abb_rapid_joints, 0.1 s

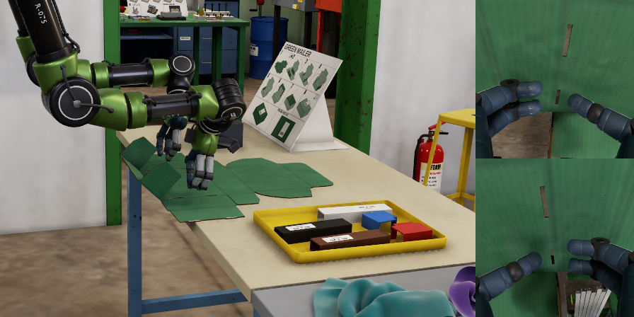R joints -5 11 82 42 -99 105, 474 -108 830, -25 0 -97, 0 -100 0, 26, tips 0 -22 129, 12 21 131, -12 21 131. L joints -1 10 83 42 -102 102, 473 139 831, -25 0 -97, 0 -100 0, 26, tips 0 22 129, 12 -21 130, -12 -21 131. Torso joints 688. Base. Camera -15 -1802 1384, 32 91 -26, 94 -33 3
T_ROB_R: MoveAbsJ [-5.3,10.6,82.1,42.0,-99.3,105.2], vmax, fine, tool0;
T_ROB_R: g_MoveTo 26.0;
T_ROB_R: Set_thumb [0.0,-21.9,129.3];
T_ROB_R: Set_index [11.5,21.2,130.6];
T_ROB_R: Set_middle [-11.5,21.2,130.6];
T_ROB_L: MoveAbsJ [-1.3,10.2,82.7,41.7,-102.2,102.4], vmax, fine, tool0;
T_ROB_L: g_MoveTo 26.0;
T_ROB_L: Set_thumb [0.0,22.1,129.0];
T_ROB_L: Set_index [11.5,-20.6,130.2];
T_ROB_L: Set_middle [-11.5,-21.3,130.6];
Set_torso [688.3];
Set_base [0.0,0.0,0.0];

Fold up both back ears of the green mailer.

T_ROB_R: MoveAbsJ [-1.8,13.6,79.2,42.9,-97.5,98.9], vmax, fine, tool0;
T_ROB_R: g_MoveTo 25.8;
T_ROB_R: Set_thumb [0.0,-22.0,129.2];
T_ROB_R: Set_index [11.5,21.3,130.5];
T_ROB_R: Set_middle [-11.5,21.4,130.6];
T_ROB_L: MoveAbsJ [2.1,13.1,79.9,42.6,-99.9,96.5], vmax, fine, tool0;
T_ROB_L: g_MoveTo 25.6;
T_ROB_L: Set_thumb [0.0,22.2,129.0];
T_ROB_L: Set_index [11.5,-20.7,130.2];
T_ROB_L: Set_middle [-11.5,-21.1,130.6];
Set_base [0.0,0.1,0.0];
